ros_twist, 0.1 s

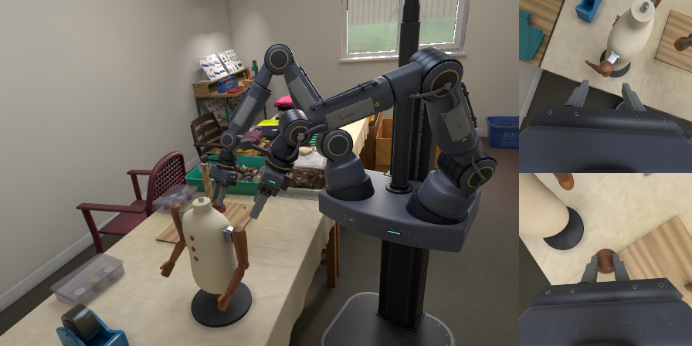R 370 -504 239, 43 -9 -90, -20 -98 0, 27. L 522 -167 394, 26 -41 -87, -85 -53 0, 62. Base. Camera 1060 342 816, -67 -61 -41, -63 77 -11

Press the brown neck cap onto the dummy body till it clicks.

right_twist: {linear: {x: 0.104, y: 0.119, z: 0.182}, angular: {x: 0.00, y: 0.00, z: 0.40}}
right_gripper: {position: 0.000}
left_twist: {linear: {x: 0.000, y: 0.000, z: 0.000}, angular: {x: 0.00, y: 0.00, z: 0.00}}
left_gripper: {position: 0.062}
cmd_vel: {linear: {x: 0.000, y: 0.000}, angular: {z: 0.00}}
